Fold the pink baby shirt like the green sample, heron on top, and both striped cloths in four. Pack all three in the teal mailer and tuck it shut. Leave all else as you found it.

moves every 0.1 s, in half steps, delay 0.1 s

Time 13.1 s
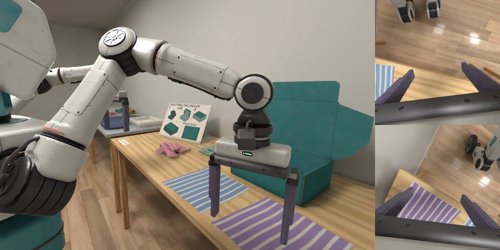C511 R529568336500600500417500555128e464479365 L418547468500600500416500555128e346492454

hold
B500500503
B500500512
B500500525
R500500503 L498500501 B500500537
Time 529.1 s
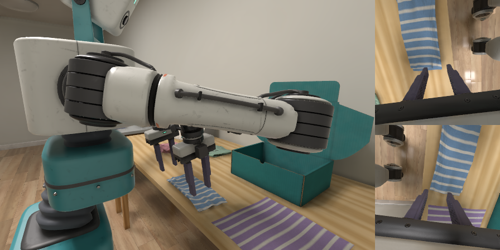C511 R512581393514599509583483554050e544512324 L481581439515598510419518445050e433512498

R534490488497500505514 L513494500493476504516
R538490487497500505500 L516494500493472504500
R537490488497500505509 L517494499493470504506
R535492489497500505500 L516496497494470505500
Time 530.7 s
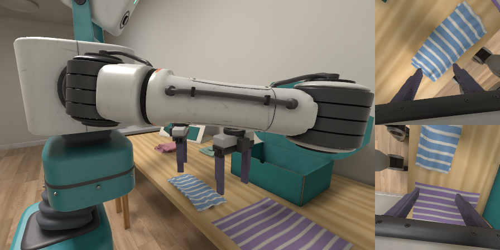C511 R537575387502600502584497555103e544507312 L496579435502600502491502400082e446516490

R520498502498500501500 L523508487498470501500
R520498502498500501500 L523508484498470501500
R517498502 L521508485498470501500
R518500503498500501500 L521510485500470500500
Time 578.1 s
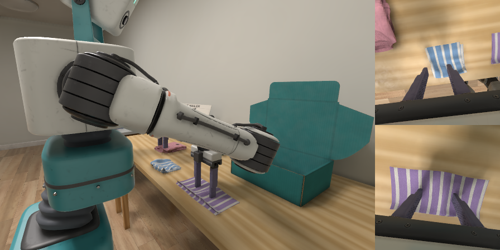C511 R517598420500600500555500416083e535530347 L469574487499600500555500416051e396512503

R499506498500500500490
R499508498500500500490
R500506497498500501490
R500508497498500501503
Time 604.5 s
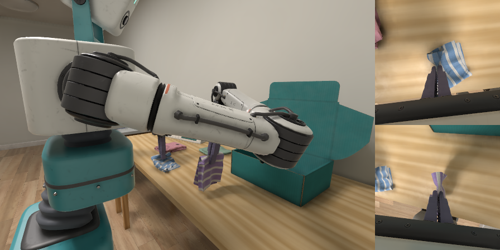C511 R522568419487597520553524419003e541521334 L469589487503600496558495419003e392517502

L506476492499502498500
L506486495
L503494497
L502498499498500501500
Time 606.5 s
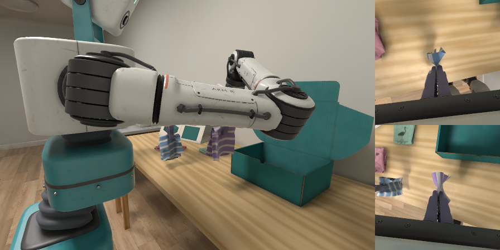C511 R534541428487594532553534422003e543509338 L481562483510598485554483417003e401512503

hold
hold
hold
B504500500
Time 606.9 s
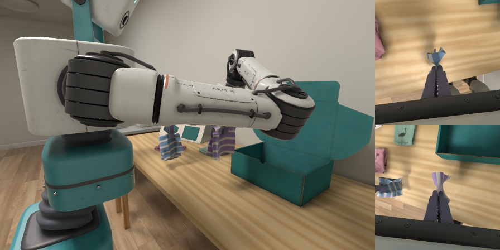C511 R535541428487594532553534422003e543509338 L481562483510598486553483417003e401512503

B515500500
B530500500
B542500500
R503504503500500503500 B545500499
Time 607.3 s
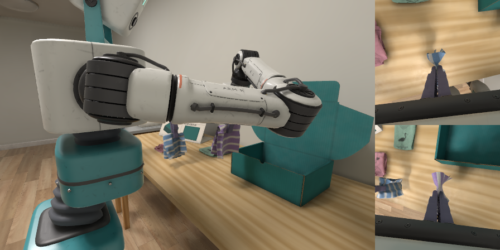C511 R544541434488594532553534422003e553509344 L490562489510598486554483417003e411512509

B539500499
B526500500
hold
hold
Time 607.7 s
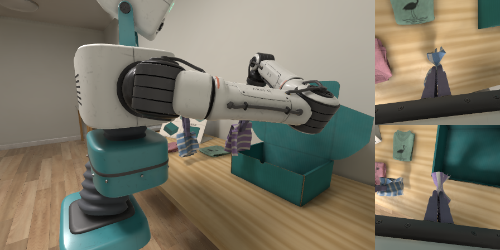C511 R555542441486594532552534422003e563509350 L501563496509598485553483417003e422512516

hold
hold
R504502502
hold
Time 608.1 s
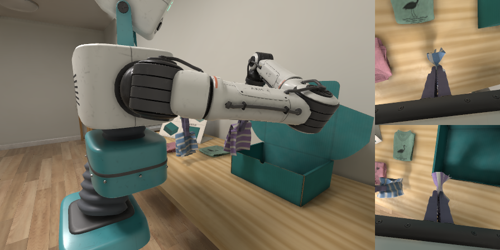C511 R554541440487594532552534422003e563509350 L500562495510598486553483417003e421512515

hold
hold
hold
hold
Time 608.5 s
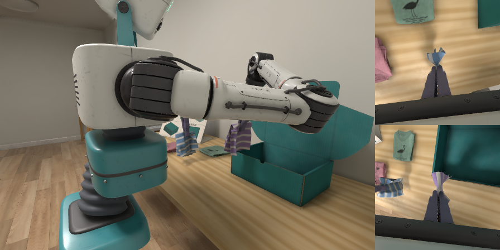C511 R554541440487594532552534422003e563509350 L500562495510598486553483417003e421512515

hold
hold
hold
hold
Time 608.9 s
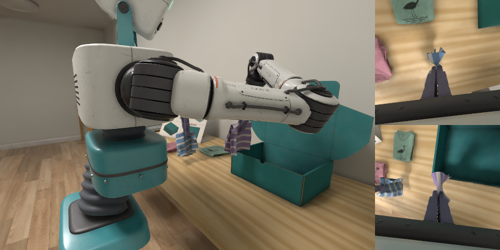C511 R554541440487594532552534422003e563509350 L500562495510598486553483417003e421512516

hold
hold
hold
hold
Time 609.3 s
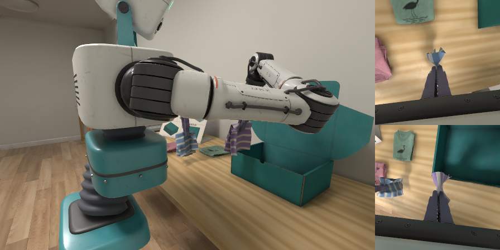C511 R554541440487594532552534422003e563509350 L500562495510598486553483417003e421512516

hold
R501500502
R509500505
R520500512502500499500
R537498526504500499500
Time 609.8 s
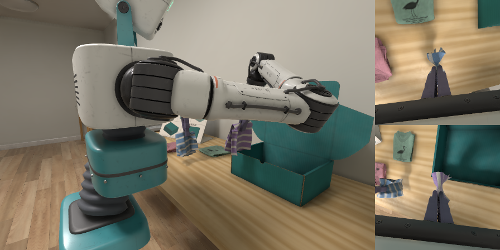C511 R557541441487594533552534422003e563509351 L500562495510598486553483417003e421512516

R552498538507500499500
R559498540508500501500
R560500539508502501500
R560502539511502501500
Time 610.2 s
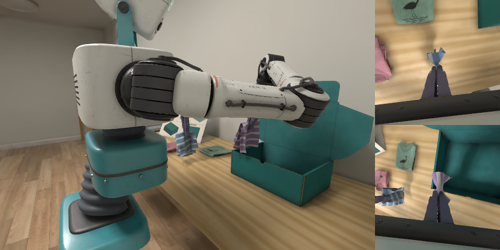C511 R569541449486592537552539424003e562507356 L500562495510598486553483417003e421512516

R560506542511500501500
R560518539513500503500
R555532535514502504500
R540542524514502504500
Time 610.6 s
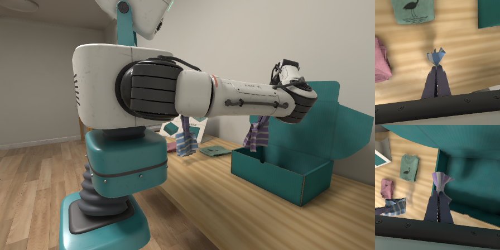C511 R582545457483588545550547428003e559507363 L500562495510598486553483417003e421512516

R521546514512500505500
R509554505511500507500
R505562503509500505500
R504570502508500504500
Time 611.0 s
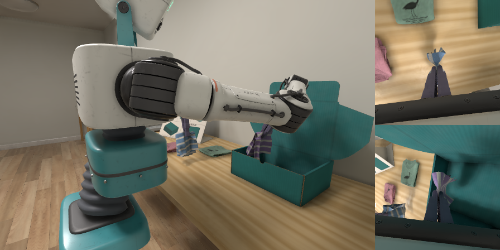C511 R585557459480583552548555432003e559515362 L500562495510598486553483417003e421512516

R501572502507500505500
R500558500505500503500
R498538501
R500516500
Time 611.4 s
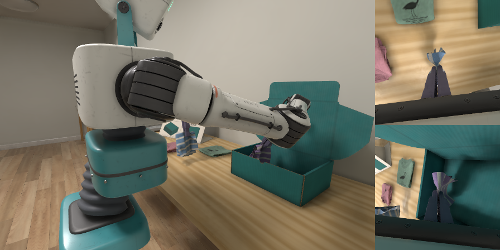C511 R586569460478580556547559434003e557522361 L500562495510598486553483417003e421512516

hold
R500500500
hold
hold
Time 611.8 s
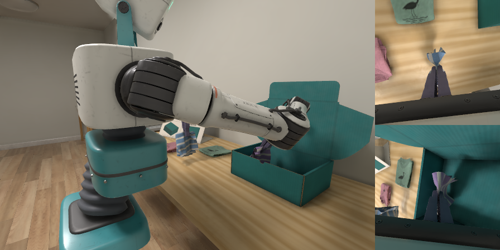C511 R586570460478580556547559434003e557522361 L500562495510598486553483417003e421512516

hold
hold
hold
hold
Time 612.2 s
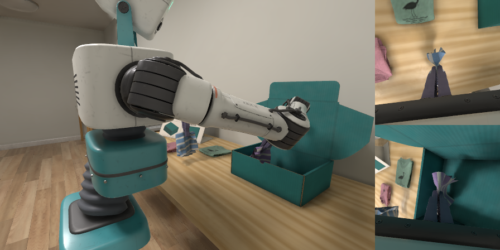C511 R586570460478580555547559434003e557522361 L500562495510598486553483417003e421512516

hold
R505514491504498505500
R514528479509498508500
R526532463
R535528451
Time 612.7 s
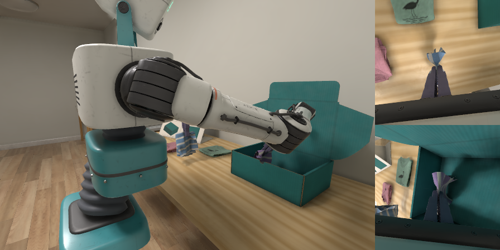C511 R589575455475577559546563437003e557525358 L500562495510598486553483417003e421512516

R535532445496500498500
R537536447493500495500
R533540452487502490500
R530544455480502488500
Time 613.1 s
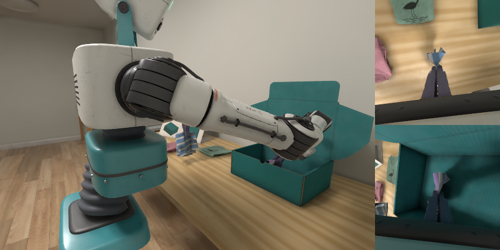C511 R596582443478581554547558433003e558526353 L500562495510598486553483417003e421512516

R525546461477500485500
R522544467476502483500
R518536475477502485500
R515528480481502487500
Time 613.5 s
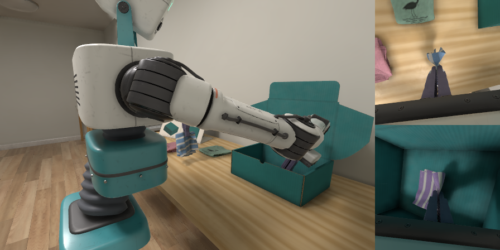C511 R601592436488591539552540424003e558525354 L500562495510598486553483417003e421512516

R508516491489500493500
hold
R500500500500500500500
hold
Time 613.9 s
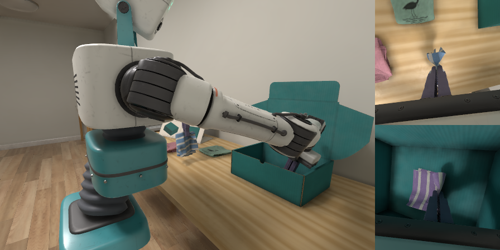C511 R602594435491593535553534423003e558524356 L500562495510598486553483417003e421512516

hold
hold
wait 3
R502498496497500497514
R507498489492502494537
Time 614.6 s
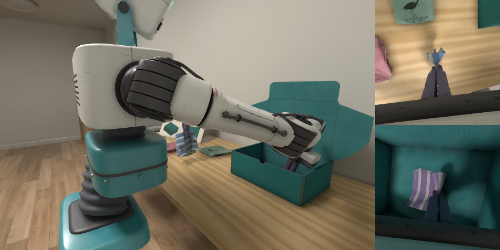C511 R602594434491593535553534422003e558525355 L500562495510598486553483417003e421512516

R514494479484502490500
R520490471479502486500
R525488464476502483500
R525488461476502483500
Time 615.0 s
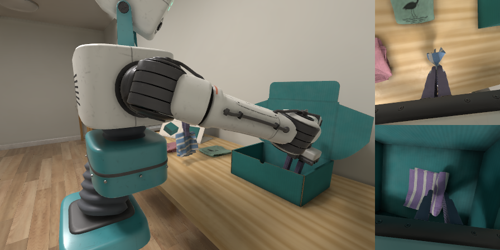C511 R605592429500597523554519418040e559521355 L500562495510598486553483417003e421512516

R520480471483500488500
R512470483492500494500
R505460491496500495500
R501456494499500496500
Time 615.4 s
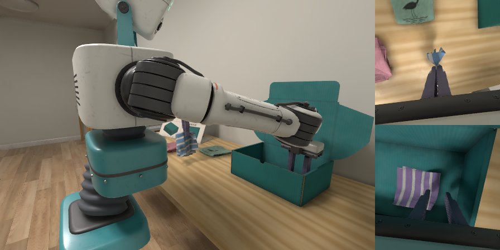C511 R609587423508599512555506416040e561517354 L500562495510598486553483417003e421512516

R499456498
R496456501502500499500
R495458504503500500500
R492458506503500500500
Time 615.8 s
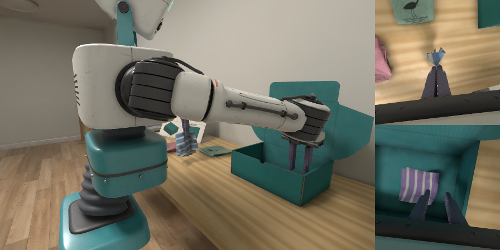C511 R608577423510599513555505417040e562514351 L500562495510598486553483417003e421512516

R489460512503500500500
R489460514503500500500
R485458517506500501500e501496504
R484462518507500502500e501496504
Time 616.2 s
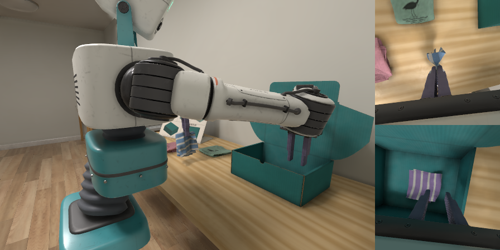C511 R606568426510598515555507417040e562511351 L500562495510598486553483417003e421512516

R486474514
R490482510
R495492507501500502500
hold
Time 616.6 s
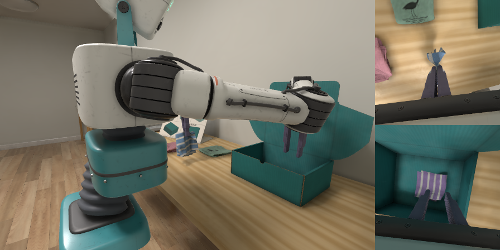C511 R604563429509598518555510417040e562510352 L500562495510598486553483417003e421512516

R502500499
hold
hold
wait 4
R496498495 L507492499
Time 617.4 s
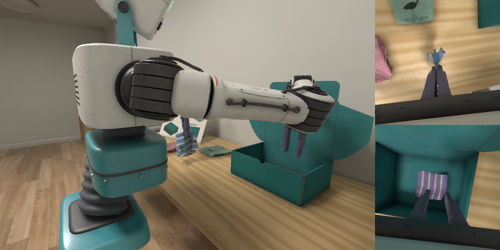C511 R604562429509598518555511417040e562510352 L500562495510598486553483417003e421512516

R490494490499500498500 L516480497500500497500
R482490481496500498500 L531464493499500496500
R476486473 L545452492498500494500
R472484472496500501500 L551450489499500493500
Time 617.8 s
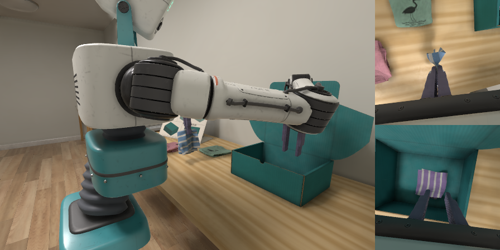C511 R601561426510598516555509417040e563510347 L505557494512598485553481417003e427511516

R470486470494500499500 L552454488499498493500
R470490473494498499500 L554460487499498493500
R468494474494498502500 L554466484499500493500
R466496474 L556474483498500494500
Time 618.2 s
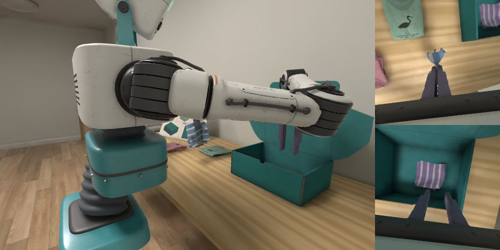C511 R594558420510599513555505417040e564510341 L517547491517597484553477418003e438509515

R465498477496500501500 L557480482496500493500
R467500475494502502500 L560484479497500490500
R464502475494500502505 L565484478497500490500
R464500475494500502500 L565486475495500491500
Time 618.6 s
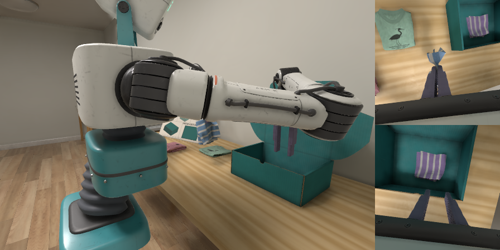C511 R586557414509599510555503416040e564510336 L530542486523596482551472419003e449509512

R464500475495500504500 L565486472495498491500
R465500477495500504500 L565488472495498491500
R465500477494500502500e501490486 L565490472495500491500
R465500477495500504500e502484483 L567492471495500491500
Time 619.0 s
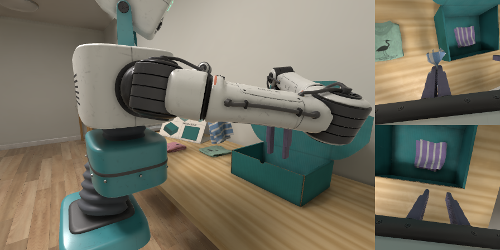C511 R578558409508600506555501416045e564510333 L545540480528593478550466420003e460508507

R467500478495500504505e500490482 L564492468495500491500
R467502478495500504500e500494487 L563494467497500490500
R468500480497500505500e500488482 L560498466497500490500
R468502480e500480482 L559500465494500489500
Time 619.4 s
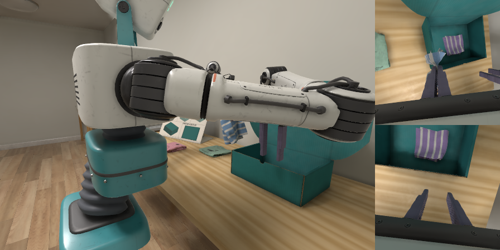C511 R571558404505600503555500416050e564507329 L559538473534591475547460421003e469507502

R468504480498500504500 L561502463494500489500
R468508483497500505500 L559504462494498489500
R468510483 L560506459494498489500
R470510483497500503500 L558508460492500491500
